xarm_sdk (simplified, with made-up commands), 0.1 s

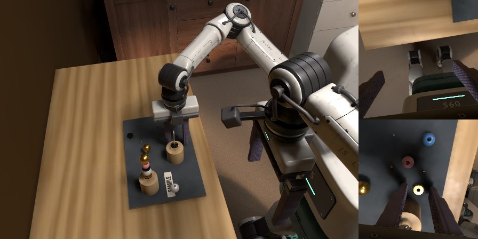R 425 -265 34, 0 -1 -100, -100 0 0, 40. L 296 76 279, 0 0 -100, 0 -100 0, 128. Base. Camera 490 364 807, -8 -68 -73, -99 16 -4
right.set_servo_cartesian([425.0, -265.1, 33.5, 179.9, -0.4, -90.0])
right.set_gripper_position(264)
left.set_servo_cartesian([295.5, 75.5, 278.9, 180.0, 0.0, 0.0])
left.set_gripper_position(850)
base.move(0.0, 0.0, 0.0)

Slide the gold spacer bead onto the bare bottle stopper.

right.set_servo_cartesian([424.8, -264.7, 24.2, 179.9, -0.3, -90.0])
left.set_servo_cartesian([295.5, 75.3, 278.9, 180.0, 0.0, 0.0])
